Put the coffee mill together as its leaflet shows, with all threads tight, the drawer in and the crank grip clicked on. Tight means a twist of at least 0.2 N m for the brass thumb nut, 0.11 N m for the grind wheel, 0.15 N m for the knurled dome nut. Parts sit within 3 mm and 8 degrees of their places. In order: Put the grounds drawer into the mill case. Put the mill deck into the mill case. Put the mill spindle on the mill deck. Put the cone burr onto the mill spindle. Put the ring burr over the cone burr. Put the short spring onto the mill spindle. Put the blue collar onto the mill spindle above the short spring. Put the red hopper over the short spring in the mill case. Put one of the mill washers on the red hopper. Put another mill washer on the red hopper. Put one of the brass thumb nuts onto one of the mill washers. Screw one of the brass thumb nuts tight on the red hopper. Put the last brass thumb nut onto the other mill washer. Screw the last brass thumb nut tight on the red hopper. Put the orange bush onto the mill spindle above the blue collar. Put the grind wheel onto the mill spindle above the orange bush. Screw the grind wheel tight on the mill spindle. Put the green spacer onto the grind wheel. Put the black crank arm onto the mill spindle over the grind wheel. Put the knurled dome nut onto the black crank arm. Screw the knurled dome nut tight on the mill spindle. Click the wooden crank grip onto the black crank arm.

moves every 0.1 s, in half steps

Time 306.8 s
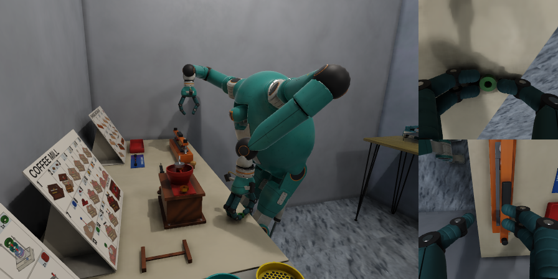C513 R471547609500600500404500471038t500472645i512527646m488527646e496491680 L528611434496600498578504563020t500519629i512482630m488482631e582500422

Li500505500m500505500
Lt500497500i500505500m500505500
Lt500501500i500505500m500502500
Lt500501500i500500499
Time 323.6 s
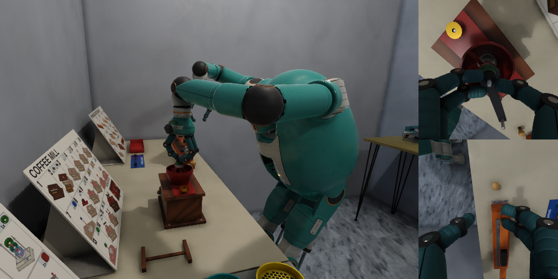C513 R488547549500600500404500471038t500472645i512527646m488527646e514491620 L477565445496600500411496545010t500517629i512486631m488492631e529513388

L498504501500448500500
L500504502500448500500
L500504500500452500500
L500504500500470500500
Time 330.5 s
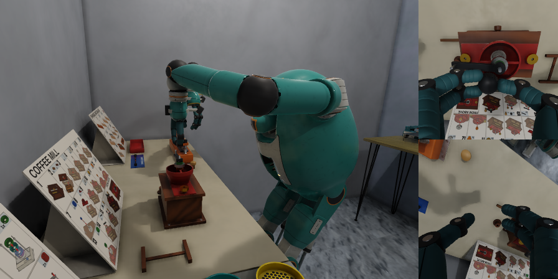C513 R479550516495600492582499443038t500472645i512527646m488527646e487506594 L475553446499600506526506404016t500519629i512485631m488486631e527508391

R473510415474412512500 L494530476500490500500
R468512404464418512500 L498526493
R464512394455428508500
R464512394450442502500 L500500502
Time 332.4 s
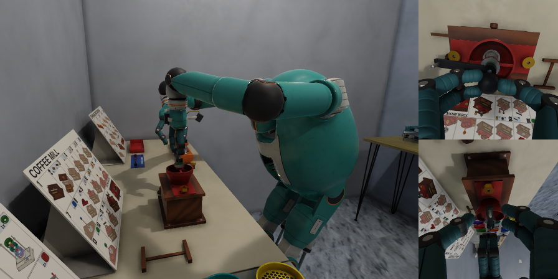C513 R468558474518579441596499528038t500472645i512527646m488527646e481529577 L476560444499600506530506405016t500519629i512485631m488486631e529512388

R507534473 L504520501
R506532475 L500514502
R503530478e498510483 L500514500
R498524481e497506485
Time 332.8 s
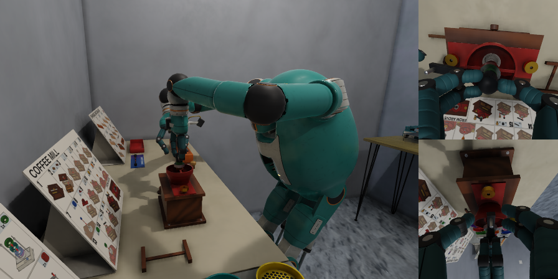C513 R469565469518579441596499528038t500472645i512527646m488527646e481532573 L476563444499600507530507405016t500519629i512485631m488486631e530512388

R493516486
R494508492
R497502497
hold
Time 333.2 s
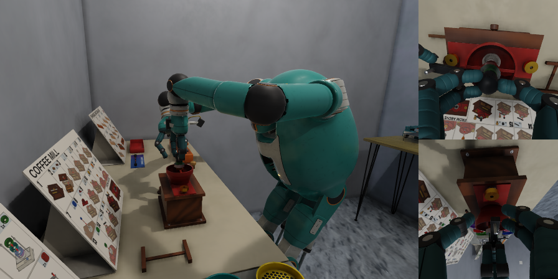C513 R468567467518579441596499528038t500472645i512527646m488527646e481533571 L476563444499600507530507405016t500519629i512485631m488486631e530512387

hold
hold
hold
R498498500
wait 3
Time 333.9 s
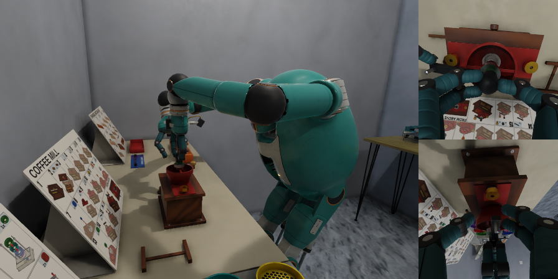C513 R468567467518579441596499528038t500472645i512527646m488527646e481533571 L476563444499600507530507405016t500519629i512485631m488486631e530512387

L500504500500544498500t500489494i500510495m500510494
L500506500500588498500t500483490i500515492m500515491
L500506500500604500500t500481488i500517490m500517489
L500504500498608500500t500480488i500518490m500518489
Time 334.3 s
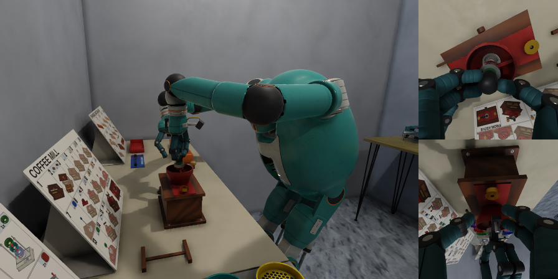C513 R468567467518579441596500528038t500472645i512527646m488527646e481533571 L476563444503600507470507405016t500519629i512485631m488486631e529513389

L500504500498610500500
L500504502499608498500
L500504500499610498500
L500504500500610500500
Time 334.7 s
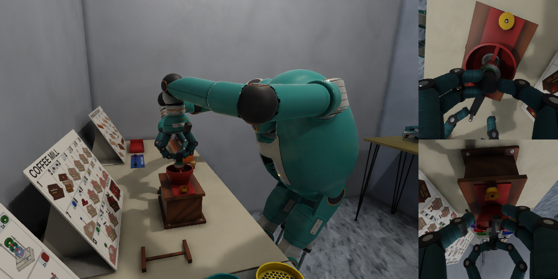C513 R468567467518579441596499528038t500472645i512527646m488527646e481533571 L476563444507600502410507456016t500519629i512485631m488486631e527513391

L502506500500608500500
L502506500500608500500
L500506500498608500500
L500504500498608500500
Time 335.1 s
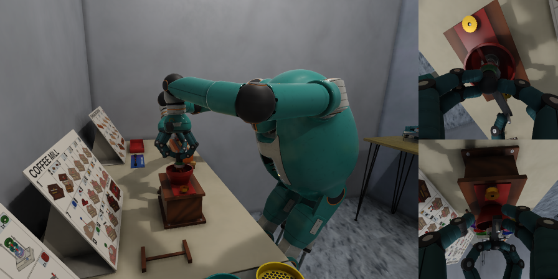C513 R468567467518579441596500528038t500472645i512527646m488527646e481533571 L476563444506600497406507533016t500519629i512485631m488486631e526512393

L500504500499608498500
L500506500499608498500
L500506500500608500500
L500504500500610500500
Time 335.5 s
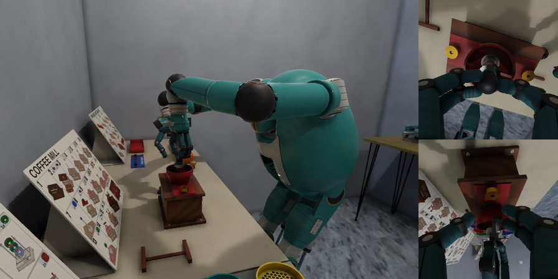C513 R468567467518579441596500528038t500472645i512527646m488527646e481533571 L476563444502600493459507591016t500518629i512485631m488486631e526512393

L500504500500608500500
L500506500498608500500
L500506498498610500500
L500504498500608498500
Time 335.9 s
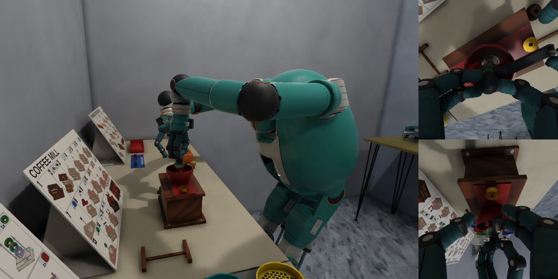C513 R468567467518579441596500528038t500472645i512527646m488527647e481533571 L476563444496600494537507593016t500518629i512485631m488485631e527511391

L500504498500608498500
L500506500498608500500
L500506500498608500500
L500506498500608500500
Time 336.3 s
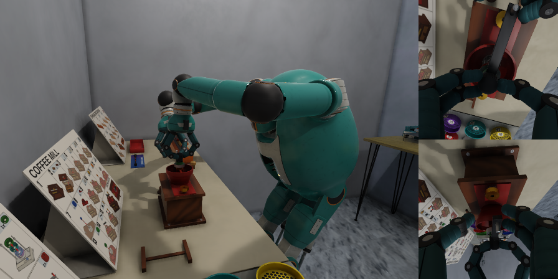C513 R468567467518579441596500528038t500472645i512527646m488527647e481533571 L476563444493600498592507538016t500518629i512485631m488485631e529512389

L500506498500608500500
L500506500498610500500
L500506500499608498500
L498506500500600498500
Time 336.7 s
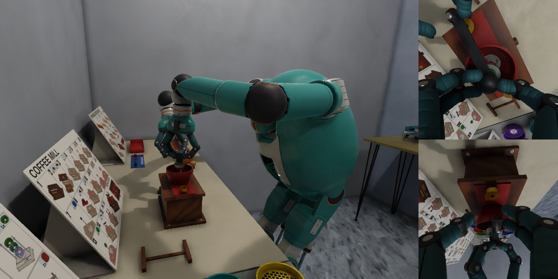C513 R468567467518579441596500528038t500472645i512527646m488527647e481533571 L476563444494600504592507461016t500518629i512485631m488485631e530512387

L498506500500564500500
L500506500500524500500
hold
hold
L500506500500504500500t500485491i500514492m500514492
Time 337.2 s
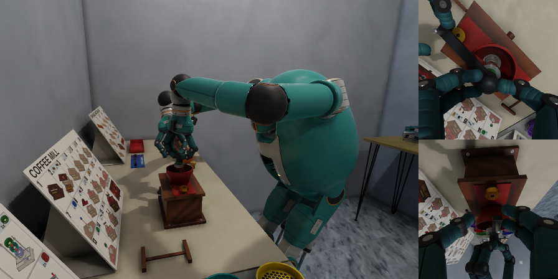C513 R468567467518579441596499528038t500472645i512527646m488527647e481533571 L476563444495600505583507444016t500518629i512485631m488485631e531512387

Lt500495498i500505498m500505498
L500506500500498500500t500501500i500499500m500499500
L500504500500486500500t500502500i500498500m500498500
L500500500499452498500t500504500i500496500m500496500e497490503
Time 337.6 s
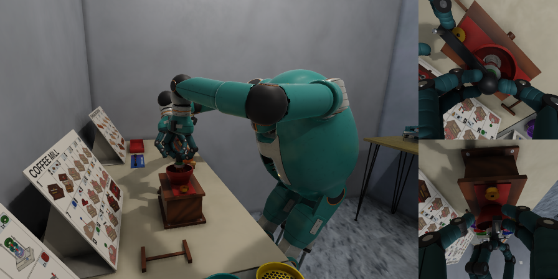C513 R468567467518579441596499528038t500472645i512527646m488527646e481533571 L476564444494600505584507446018t500520629i512484631m488484631e531512387

L498496500497416497500t500504500i500495500m500495500
L498494500497398497500t500505500i500493500m500493500
L500500500500394500500t500502501
R500500500 L500500500501392502500m500497500
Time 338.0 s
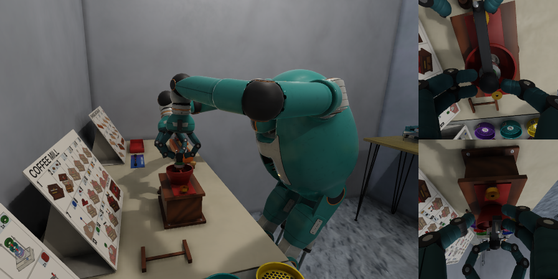C513 R468567467518579441596500528038t500472645i512527646m488527647e481533571 L476563444495600499599505513030t500525629i512478631m488478631e529511389

L500500500500392500500i500499499
L500500500500392500500
L500500500500392500500
L500500500502394500500
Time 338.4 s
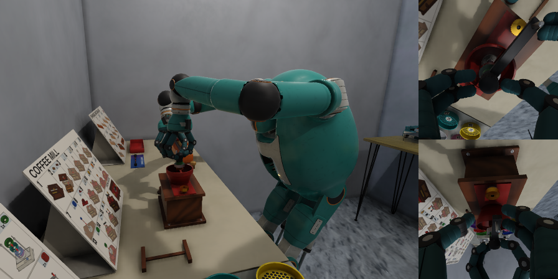C513 R468567467518579441596499528038t500472645i512527646m488527647e481533571 L476563444497600495558505581030t500524630i512477630m488477631e528511390

L500500500501392502500
L500502500500390500500
L500500500500392500500e494494507
L500500500500392500500
